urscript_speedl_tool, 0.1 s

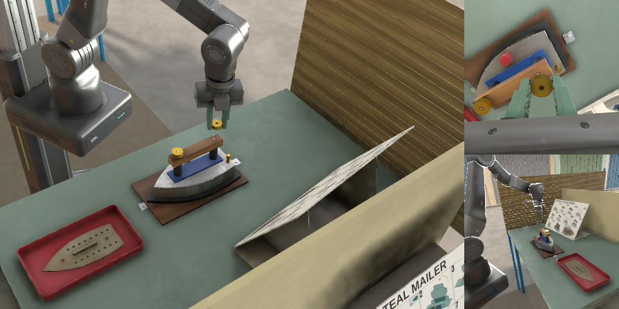R 23 856 985, 0 100 1, 98 0 20, 27. Base. Camera 1036, 5 70 71, 100 -7 0

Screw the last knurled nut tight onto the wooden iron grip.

speedl(in_tool([-0.005, -0.004, 0.028, -0.01, 0.01, -0.17]), a=5)
rq_move(255)
set_base([0.000, 0.000, 0.00])
